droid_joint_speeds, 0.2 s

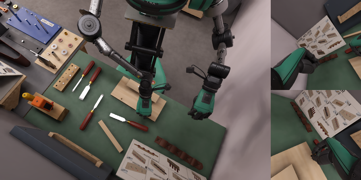R joints 76 6 -102 74 40 -58 75, 524 105 872, 0 0 -100, 97 22 0, 0, tips 15 39 124, 24 53 125, 7 54 125, -10 41 64, -21 39 58. L joints 9 38 2 120 33 -70 13, 511 297 1025, 26 -2 -97, -96 9 -26, 0, tips 13 -49 121, 22 -49 125, 3 -49 124, -13 -51 122, -28 -53 110. Torso joints 337. Base. Camera 714 62 1732, -33 -5 -94, -25 97 4

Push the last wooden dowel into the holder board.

[-0.01, 0.02, -0.01, 0.02, -0.01, 0.01, 0.01, 1.00, 0.000, 0.000, 0.000, 0.000, 0.000, 0.000, 0.000, 0.000, 0.000, 0.000, 0.000, 0.000, 0.000, 0.000, 0.000, 0.00, 0.00, 0.00, 0.00, 0.00, 0.00, 0.00, 1.00, 0.000, 0.000, 0.000, 0.000, 0.000, 0.000, 0.000, 0.000, 0.000, 0.000, 0.000, 0.000, 0.000, 0.000, 0.000, 0.000, 0.000, 0.000, 0.00]
